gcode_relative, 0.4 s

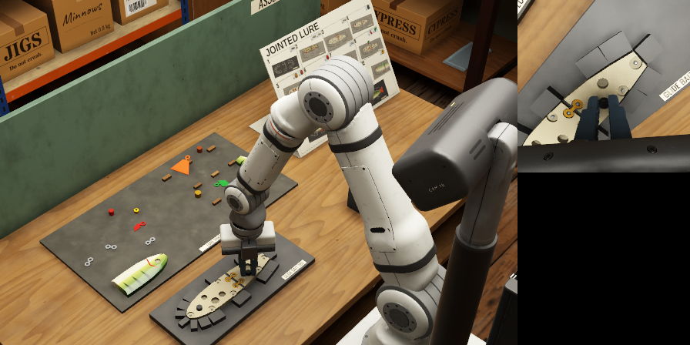R 443 31 44, -1 0 -100, -66 -76 1, 11. Base. Camera -351 843 1312, 52 -55 -66, -73 -69 0

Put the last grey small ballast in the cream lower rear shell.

G91 G1 X0.1 Y-0.1 Z-0.5 A0.0 B0.0 C0.0 S25.9
